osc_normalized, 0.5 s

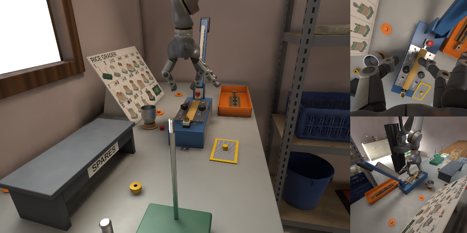R 542 -394 148, 4 -19 -98, -98 -20 0, 49, tips 0 -37 176, 30 125 157, 0 35 178, -30 122 160. Base. Camera 482 397 356, 11 -91 -39, -99 -11 -4

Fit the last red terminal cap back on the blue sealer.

[0.147, 0.158, -0.001, 0.072, 0.027, 0.517, 0.35, 0.000, 0.000, 0.000, 0.000, 0.000, 0.000, 0.000, 0.000, 0.000, 0.000, -0.001, -0.002, 0.000, 0.000, 0.000]
